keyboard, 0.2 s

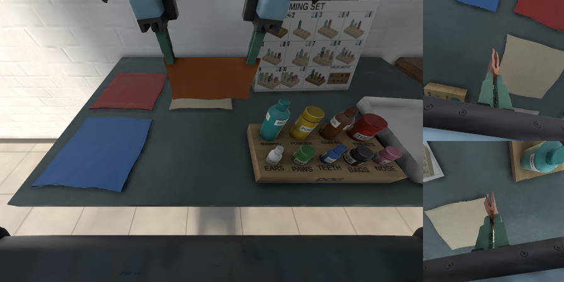R 104 177 393, -10 100 0, 0 0 -100, 5. L -108 175 392, 10 100 0, -1 0 100, 5. Base. Head 0 54. Camera 385, 0 81 58, 100 0 0

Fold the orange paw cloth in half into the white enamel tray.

R> x1 L> x1 B 1 -15 -0.1
